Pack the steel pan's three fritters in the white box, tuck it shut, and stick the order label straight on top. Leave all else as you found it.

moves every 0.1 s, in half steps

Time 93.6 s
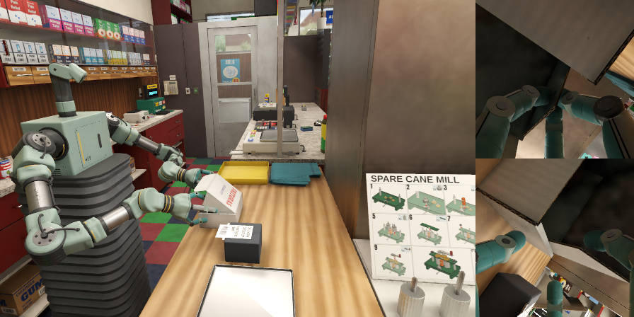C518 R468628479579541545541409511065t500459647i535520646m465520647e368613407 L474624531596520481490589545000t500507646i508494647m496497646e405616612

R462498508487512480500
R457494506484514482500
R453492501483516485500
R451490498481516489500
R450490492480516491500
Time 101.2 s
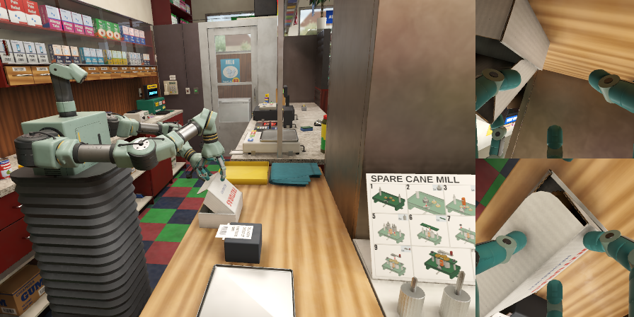C518 R475609518511599501599489510063t500460647i534520646m466520646e417570474 L471622550574553457501563578075t500546647i540477647m461477646e402585640

L553504501531540508500
L556502498530540507500
L556504495530540507500
L557504492529540505500
L556504490529540505500
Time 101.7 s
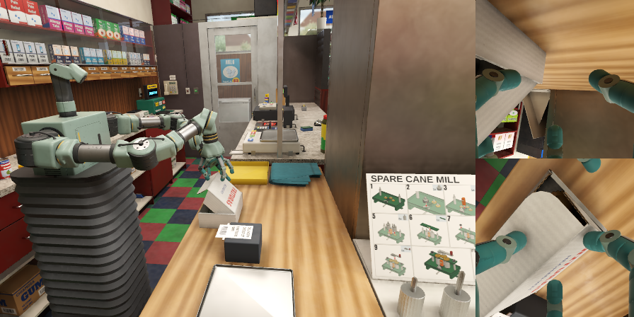C518 R475609518511599501599489510063t500460647i534520646m466520646e417570474 L482624549558566451521546586075t500546647i540477647m461477646e409571636

L557504489529540505500
L556504488529540505500
L555506486529540505500
L553510483528540503500
L548514479528542503500
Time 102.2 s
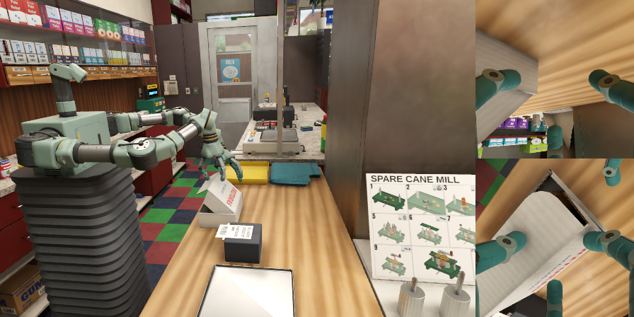C518 R475609518511599501599489510063t500460647i534520646m466520646e417570474 L494626547542577452543530585075t500546647i540477647m461477646e418563623

L546518475528542503500
L540524470527544502500
Rt500501499 L536530463524544501500
L526542452524544501500
L521550444522542500500
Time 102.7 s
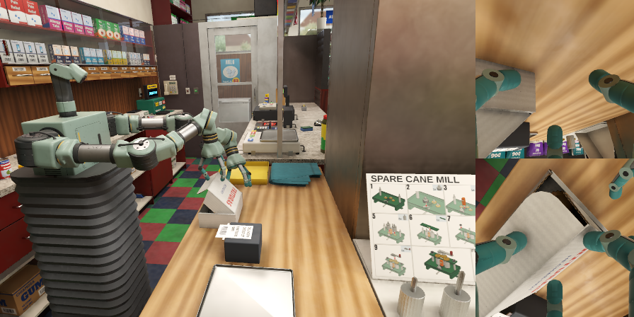C518 R475609518511599501599489510062t500461646i534520646m466520646e417570474 L502632541527586456567516572075t500546647i540477647m461477646e426569605

L507552441516534499500e520534394
L493552445512522500500
L487538461
Rt500500501
hold
